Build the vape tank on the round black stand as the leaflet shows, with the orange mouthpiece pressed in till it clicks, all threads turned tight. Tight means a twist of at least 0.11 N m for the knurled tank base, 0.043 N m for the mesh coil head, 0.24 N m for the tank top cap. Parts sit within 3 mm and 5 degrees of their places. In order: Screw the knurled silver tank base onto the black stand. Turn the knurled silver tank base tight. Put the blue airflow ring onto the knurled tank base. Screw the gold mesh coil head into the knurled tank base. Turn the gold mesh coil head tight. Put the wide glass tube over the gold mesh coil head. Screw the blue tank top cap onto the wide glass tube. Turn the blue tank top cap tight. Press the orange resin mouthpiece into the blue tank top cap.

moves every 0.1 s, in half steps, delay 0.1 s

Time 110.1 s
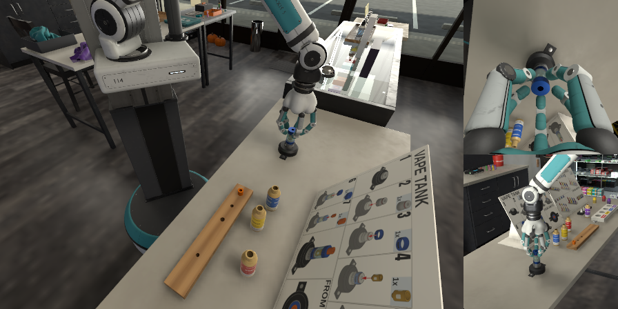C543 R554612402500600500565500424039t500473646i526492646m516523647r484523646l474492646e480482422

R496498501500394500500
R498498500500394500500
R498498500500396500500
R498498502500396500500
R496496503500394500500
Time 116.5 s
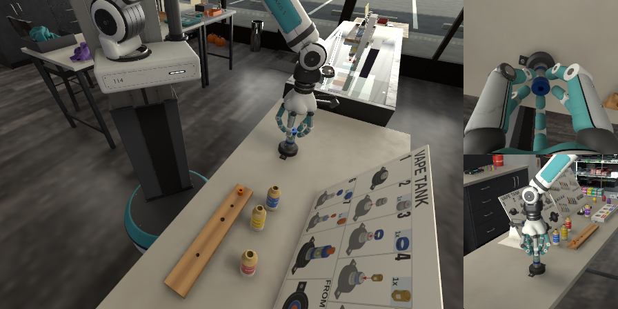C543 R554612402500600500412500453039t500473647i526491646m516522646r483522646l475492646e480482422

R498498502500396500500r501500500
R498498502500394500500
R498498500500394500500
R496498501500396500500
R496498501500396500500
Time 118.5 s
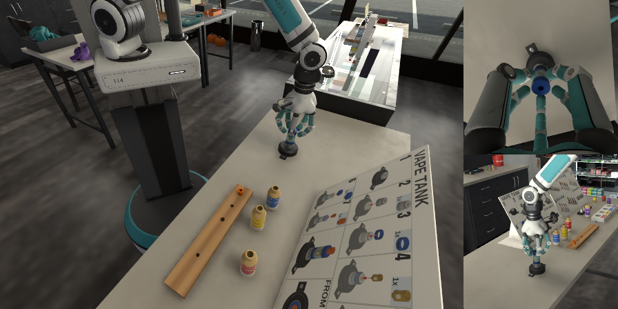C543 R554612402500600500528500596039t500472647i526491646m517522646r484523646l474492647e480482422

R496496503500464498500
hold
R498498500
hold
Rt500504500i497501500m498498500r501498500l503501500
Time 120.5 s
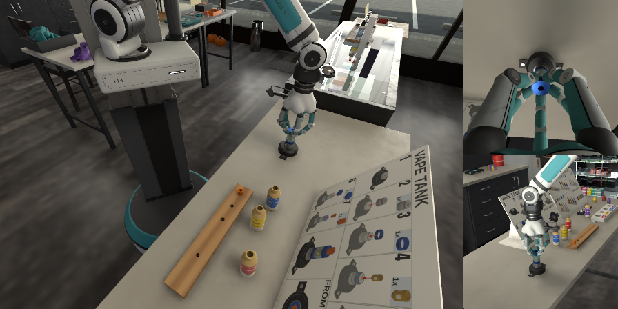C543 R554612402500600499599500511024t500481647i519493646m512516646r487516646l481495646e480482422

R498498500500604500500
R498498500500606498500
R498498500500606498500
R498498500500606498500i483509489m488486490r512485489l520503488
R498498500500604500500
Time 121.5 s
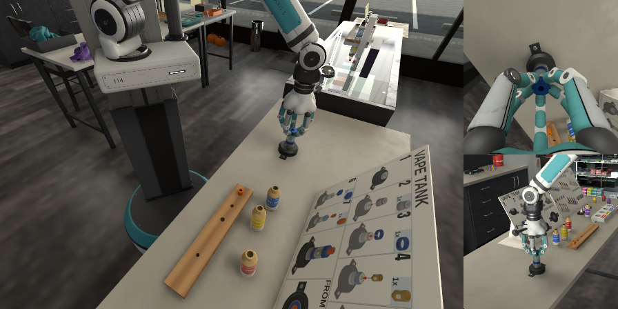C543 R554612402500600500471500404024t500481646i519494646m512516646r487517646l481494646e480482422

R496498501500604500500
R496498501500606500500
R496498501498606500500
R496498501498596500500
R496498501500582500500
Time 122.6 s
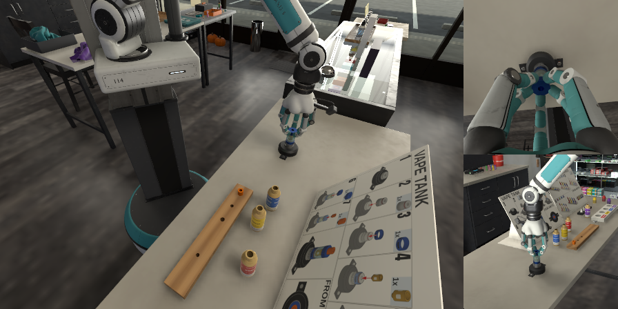C543 R554612402500600500400500505024t500481647i519494646m512516646r487517646l481494646e480482422

Rt500501500i499500500m500499500r500499500l501500500
R496498501500498500500t500499500i501500500m500501500r499500500l499500500
Rm500501500
R498498502500496500500t500499499i501500499m500501499r500500499l500500499
R498498502500490500500m501501499r500501499l500500499
R496498501500464500500t500495499i505499499m503504499r498504499l496498499
R496498501500438500500t500493500i506499500m505506500r496506500l493498500
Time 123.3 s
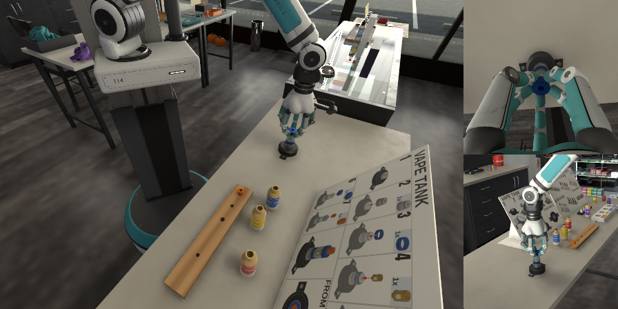C543 R554612402500600501400500501029t500478647i521493646m513518646r486518646l479493647e480482422

R498498500500416500500t500493500i505499501m503504501r497505501l494498500
R498498502500404498500t500497500i502499501r499502501l497499501
R498498502500398498500m500500501
R498496500500398500500t500501500r501499500
R498496500500398500500t500501500
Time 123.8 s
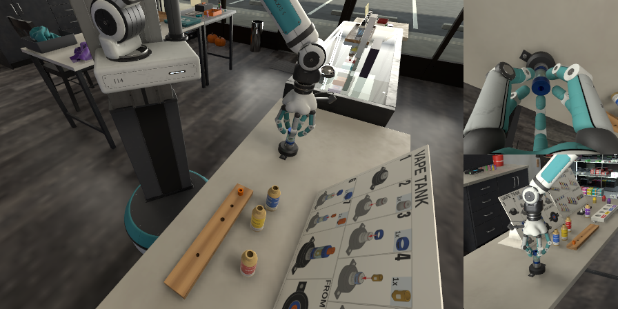C543 R554612402500600500428500430041t500471646i526491647m517523646r483523647l473491647e480482422

R498498500500396500500
R496498501500396500500
R496498501500398500500
R498498500500398498500
R498498502500398498500
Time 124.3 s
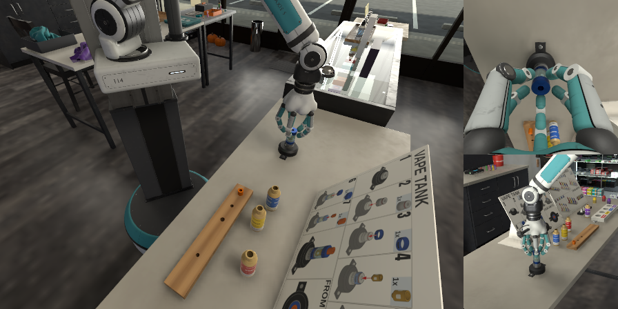C543 R554612402500600500517500401040t500472646i526491647m516523647r484522647l474491647e480482422

R496498503500398500500
R496498501500396500500
R498498500500396500500
R498496500500398500500
R498496500500398500500
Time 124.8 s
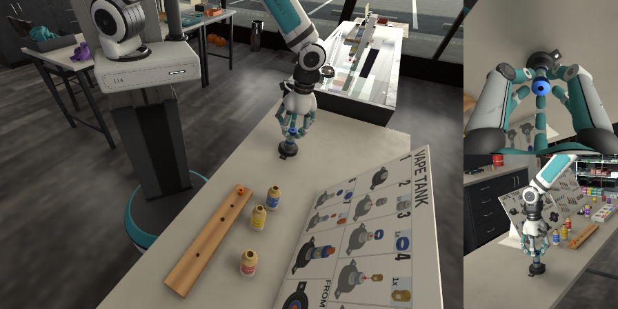C543 R554612402500600500591500458040t500472646i526491647m516523647r484522647l474491647e480482422

R498498500500396500500
R496498503498396500500
R496498503498398500500
R498498502500398500500
R498498500500398500500
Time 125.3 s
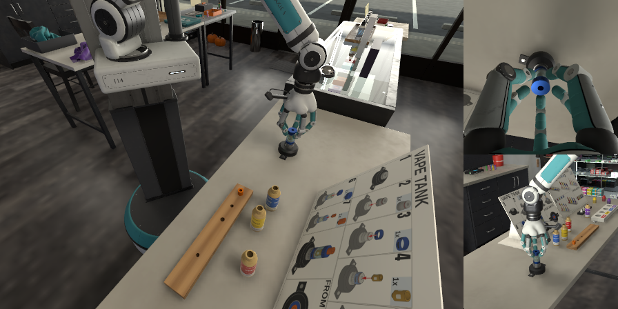C543 R554612402500600500586500551040t500472646i526491647m516523647r484522647l474491647e480482422

R496498501500406500500
R496496501500418500500
R498496500500450500500
R498498500
hold
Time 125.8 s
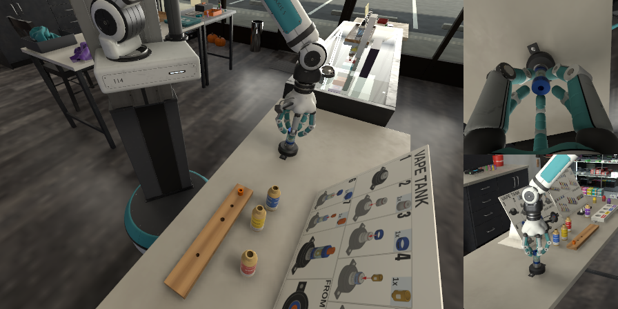C543 R554612402500600500526500596040t500472646i526491647m516523647r484522647l474491647e480482422

hold
Rt500501500i499501500m499499500r501499500l502501500
R496498503500502500500t500505500i495502500m497496500r503496500l506502500
R496498503500504500500t500508500i492503500m495493500r505493500l509503500
R498496500500506498500t500510500i490503500m494491500r506492500l506502499
R498496500500510498500t500505500i495502500m497496500r503496500l506502499
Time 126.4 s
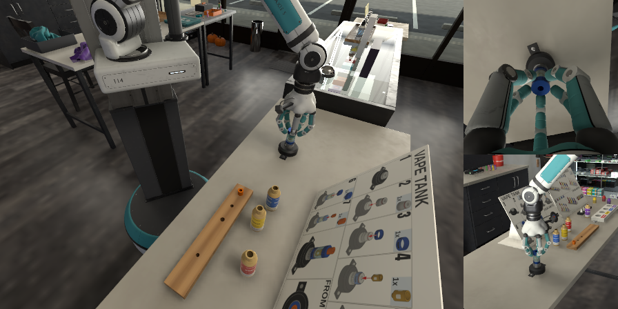C543 R554612402500600500527500596032t500476646i523493647m514520647r486519647l478493647e480482422

R498498500500520500500t500501500i497501499m499498499r501498499l504501499
R498500500500546500500t500505496i490503494m494492494r505492494l511503494
R498500500500572500500t500511493i483506490m489486490r509486490l518505490
R498498500500590500500t500514492i479507487m486483488r511483488l521506487
R498498500500600500500r511484490
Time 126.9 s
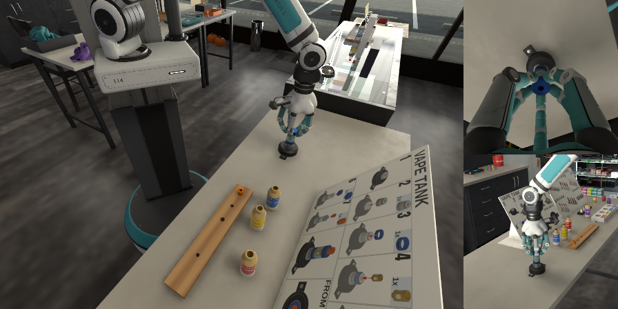C543 R554612402500600500558500582025t500480646i520493647m513516647r489516646l480494647e480482422

R498496500500604500500r510485490
R496496501500604498500m487485489
R498498500500606498500l521505488
R498498502500606500500
R498496502500604500500
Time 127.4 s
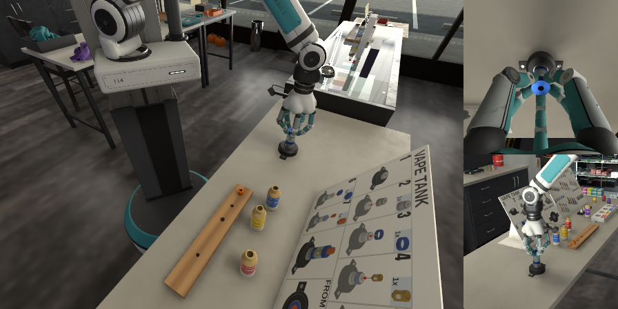C543 R554612402500600500600500499024t500480646i519494647m512516646r489516646l481494647e480482422

R498496500500604500500
R498498500500606500500
R498498500500606500500
R498496500500606498500
R498496500500606498500
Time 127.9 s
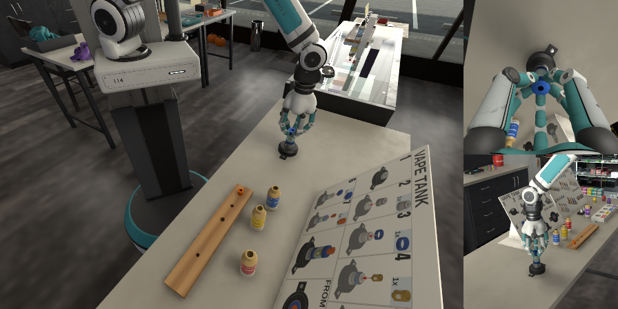C543 R554612402499600500554501416023t500480646i519494647m512516646r488516646l481494647e480482422

R498498502500604500500
R498498502500604500500
R498496500500604500500
R498496500500606500500
R498498500500602500500m485487488l521503488
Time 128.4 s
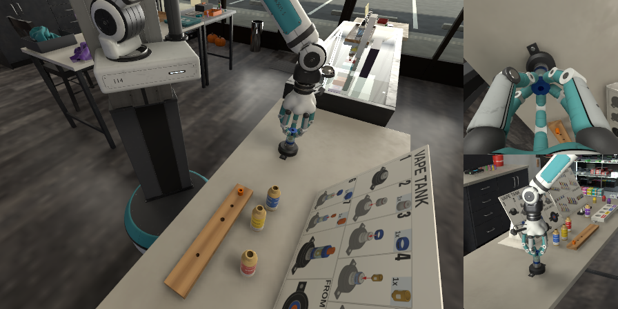C543 R554612402500600501460500408024t500480646i519493646m513515646r490516646l480495647e480482422

R498498500498592500500i482510489m482488489r507483491l521501489
R498496500498580500500i484512489m480490488r504481490l521498489
R496496503500566498500i487516490m479491489r502479490l523493489
R496498503500552498500i489518490m480491489r499478490l524490488
R498498502500538500500i489520490m480492489r497477490l524488488
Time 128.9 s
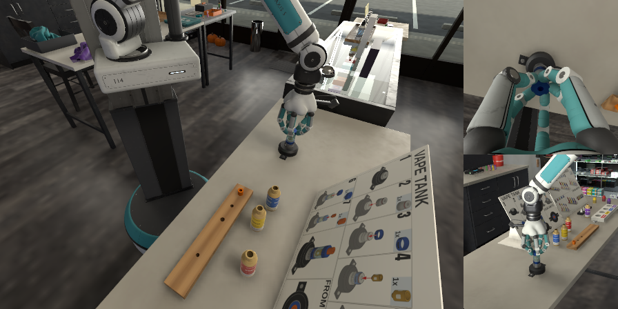C543 R554612401500600500407500464023t500481646i514488645m515513646r495519645l480501646e480482422

R498498502500526500500i490521490l524487488
R498498502500514500500i490522490m479493489r496476490
hold
hold
R496498503t500508496i492513494m488494494r499483494l517497493
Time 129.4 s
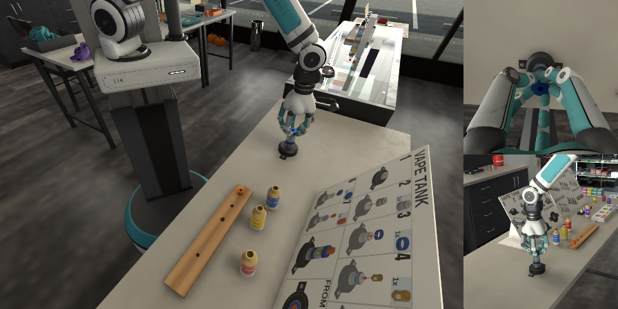C543 R554612401500600500402500482023t500481646i515489645m514513645r495520645l480497646e480482422

R496498503500504500500t500502499i498503499m497499499r499496499l504499499
R496498503500506500500t500499500i500499500m501500500r500501500l500501500
Ri501500500r499500500l500499500
R496498503500504500500t500499500m499501500r498500500l499498500
Rt500499500i501501500m499501500
Rt500496499i504500499m500504499r496502499l497498499
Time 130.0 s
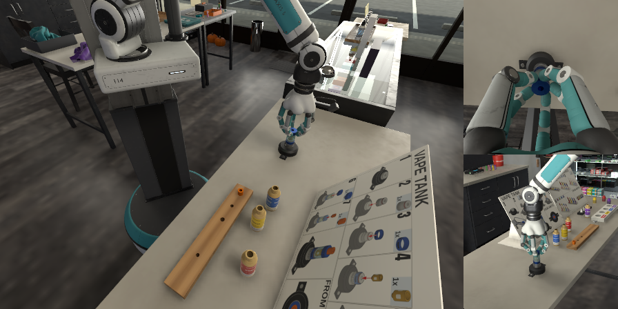C543 R554612402500600501401500485027t500479646i516487646m517514646r496522646l478498647e480482422

Rt500492500i511501500m502509500r491505500l493496500
Ri513501500m502511500r488504500l494495500
Rt500495501i509503501m502508501r491502501
Rt500501501i501504501m498501501r496496501l503498500
R498490500t500504501i495504501m497497501r501494501l505500500
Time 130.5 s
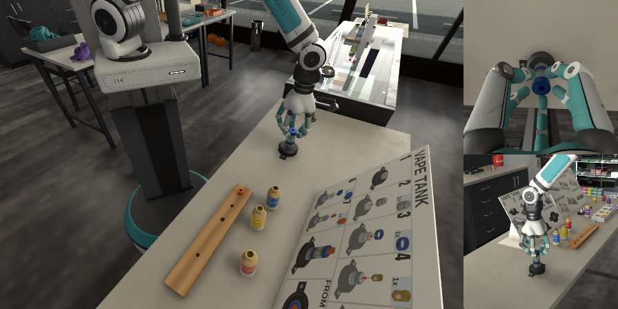C543 R554612402500600501401500485043t500471646i528488646m518523646r485526646l472492647e480482422

R496478499i492504500r504492500
R488466492498500498500t500505500i496502500m497496500r503496500l505501500
R476462480497500496500i498501500l502501500
R456468459496500487500t500505498i495502498m496494498r503496498l506502498
R437482440490500475500t500502500i499500500m499499500r501499500l501501500
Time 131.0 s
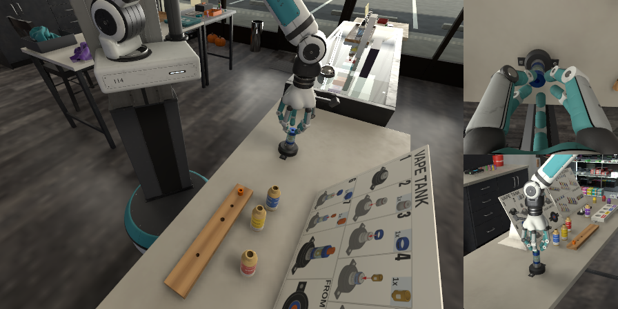C543 R552606399501600499401501485031t500477647i522493646m514520647r486519647l478493647e476478422

R425490432485500470500t500502499i498501499m498498499r501498499l503501499
R423494432483500471500t500506497i492503496m495493496r505493496l508503496
R423498430484500478500t500501500i499500500m499499500r500499500l501500500
R424500428488500488500t500504498i494502497m496494497r504495497l506502497
R424500426491500497500t500507497i491503495m494492495r506492495l510503495
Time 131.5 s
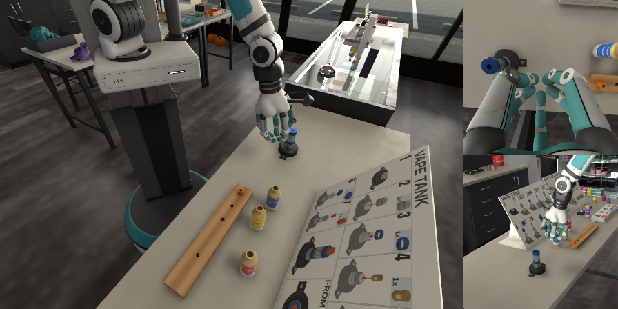C543 R534604381525596487404523484018t500482644i516495644m510514644r490513644l484495644e460466418

R424498426492500503500t500497501i504499502m502503502r498503502l496499502
R426502428493500505500t500495503
R429506431495500505500
R436514438495500505500
R444518449497500505500
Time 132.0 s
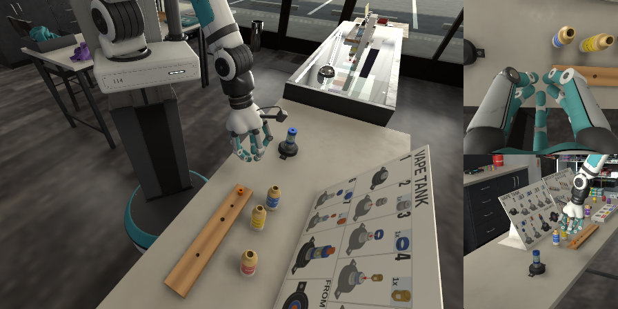C543 R515605361524595482404521482023t500480646i519494646m511516646r489516646l481494646e452464411

R459524463497500505500
R473526474
R486524488
R493516495
hold
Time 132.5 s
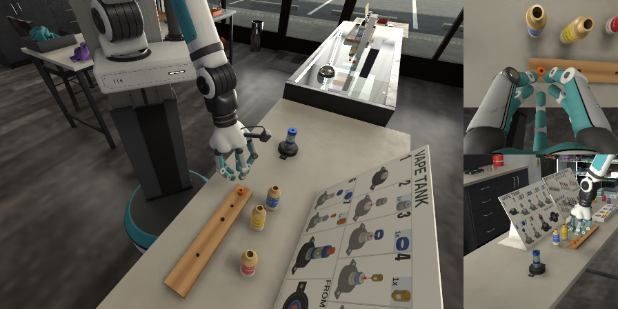C543 R506612351521596480403518481025t500479647i520494646m512517647r488517646l480494646e452467404

hold
R496498503
hold
hold
hold
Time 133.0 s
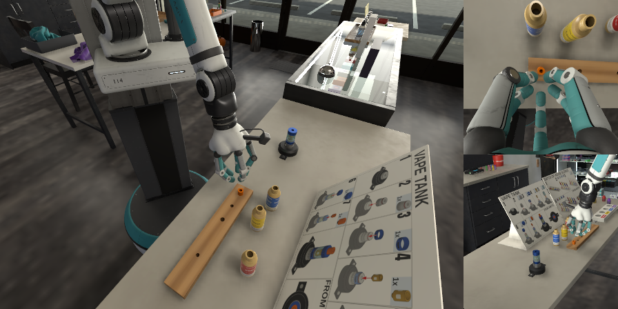C543 R506613351521596480403518482025t500479647i520494646m512517647r488517646l480494646e452467403

R501504496502500502500
R505510493505500505500
R508516488512500512500
R510522488517500517500
R510528488522500523500
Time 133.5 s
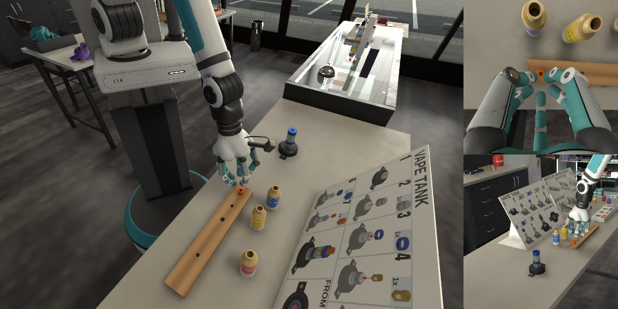C543 R507616349515598486402512483025t500479647i520494646m512517647r488517646l480494646e455470401

R508530490522500523500
R505534493515500518500
R500536498508500509500
R498526502
R496516503502500500500
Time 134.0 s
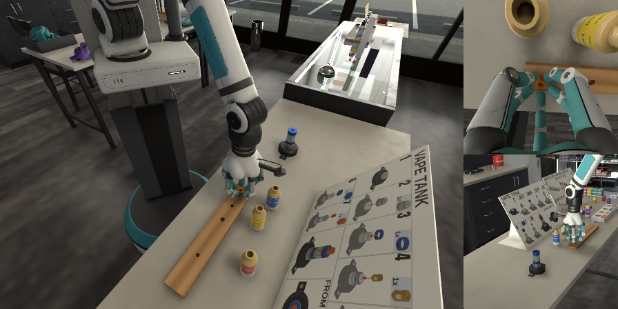C543 R509625348500600500401500483026t500479647i520494646m512517647r488517646l480494646e463482393

hold
hold
hold
R498498500t500504500i498501500m498497500r502498500l503501500
Rt500505500i496501500m497496500r502496500l505501500
Rt500505500m497496500r503496500
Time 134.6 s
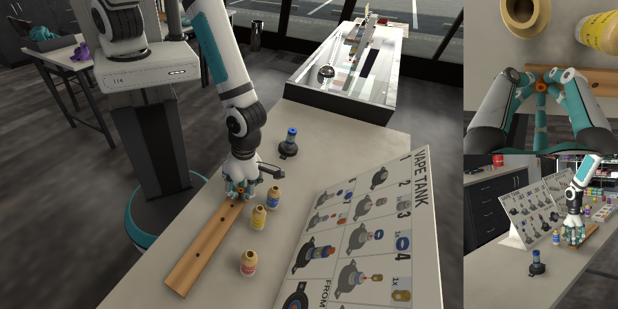C543 R509627348500600501401500483023t500481647i519494646m511516647r488516646l481494647e464483392

Rt500506500i496501500m497496500r503496500l505501500
Rt500505500i496501500m497496500r503496500l505502500
Ri496501500m497495500r503496500l505502500
Rt500500499i496501500m500499499r500500499l505502500
Rt500502499i499500500m498497499r501498499l502501499
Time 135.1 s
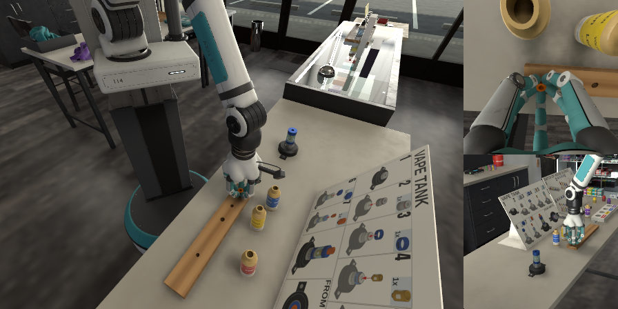C543 R509627348500600501401500483014t500486648i515495647m509512648r491512648l487496648e464483392

Rt500510494i490503494m492489492r507490493l511504493
Rt500517491i481506487m486481486r513482487l520507486
Rt500522487i475509481m482476479r517477481l527508480
Ri476509482
R498492500t500520488i477509483
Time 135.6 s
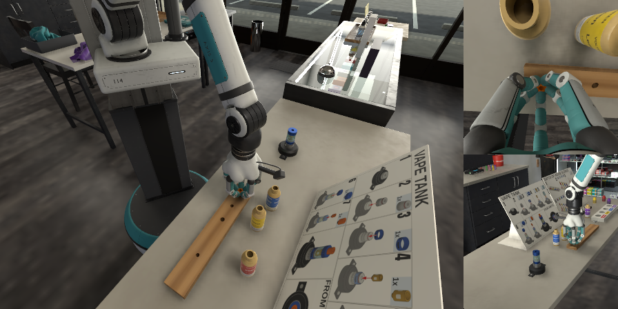C543 R509627348500600501401500483011t500488647i512495645m508511647r492511646l488497646e464484392

R498482500t500519488l526506481
R498464502498500498500l526505481
R499444504497498496500
R507426515492494491500
R522414533483486485500
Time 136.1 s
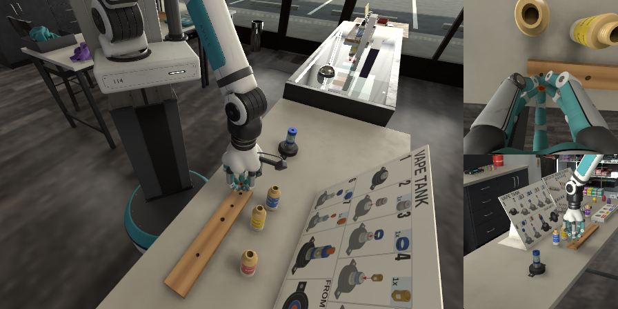C543 R509618348502600499402502482010t500488647i512495645m509511647r492511646l488498646e461479395

R538420552478480477500i478511484l526504482
R551440570477478474500
R560464579482478479500
R567482584489478486500
R570492585497476494500i478511483m481478480l526504481
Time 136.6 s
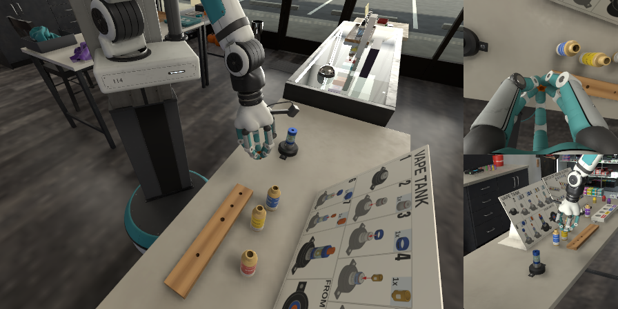C543 R523602365523596483408515463010t500488647i512495646m509511647r492511646l488497646e454464412

R569494583505476503500
R571496583508476513500
R572500585512478522500
R569500579515480528500
R561502571513482528500
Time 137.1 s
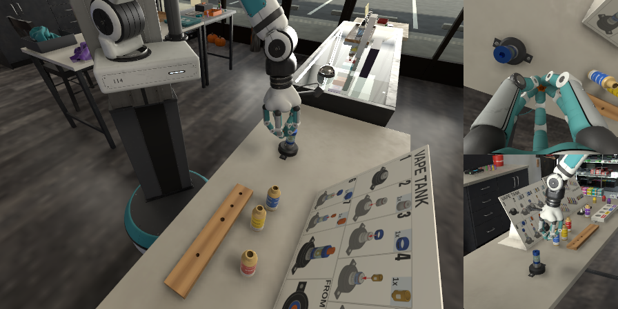C543 R543602388515599493417508445010t500488647i512496645m508511647r492511646l489497646e464468419

R551504560510484523500
R539506548506490513500i478511483m481477479r518479481l526503481
R524508532503496506500
R511510518
R503508508
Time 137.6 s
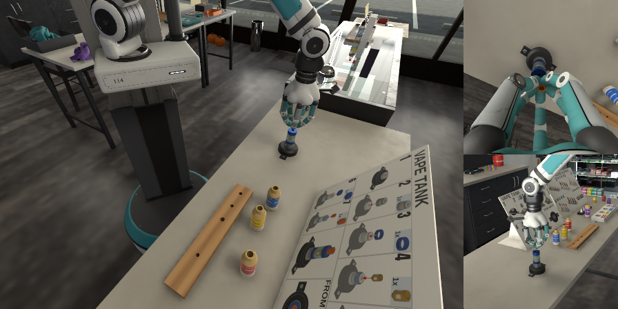C543 R554604401500600500422500437010t500488647i513496646m508512647r492511646l489497646e476477423

hold
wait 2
R498500502r518480482l526504482
R497504505
R496504503
R496504501
